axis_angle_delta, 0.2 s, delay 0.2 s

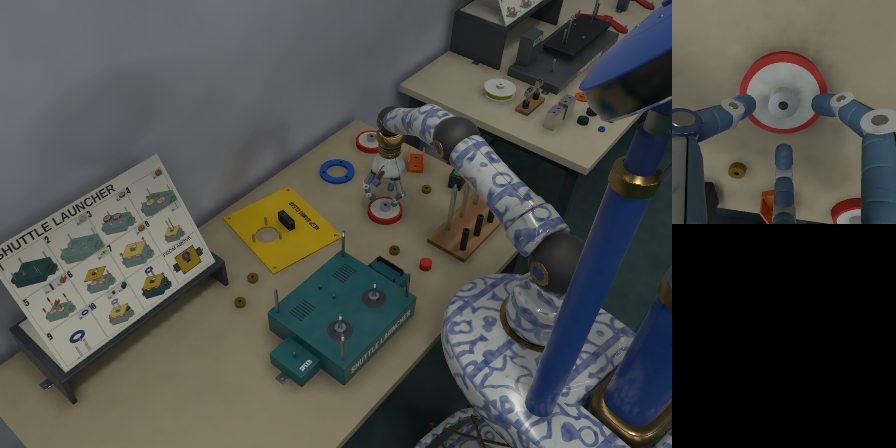R 668 -139 808, 0 1 -100, 100 -5 0, 56, tips 0 -36 147, 31 18 147, -31 18 147. Base. Camera -306 813 2022, 56 -44 -70, -62 -78 0

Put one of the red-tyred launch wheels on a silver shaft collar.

position: 0.0 0.0 -1.4; rotation: -0.12 -0.13 -0.98 0.5; gripper: 4.7; thumb: 0.0 0.5 0.0; index: -0.5 -0.3 0.0; middle: 0.4 -0.2 0.0
base: 0.0 0.0 0.0
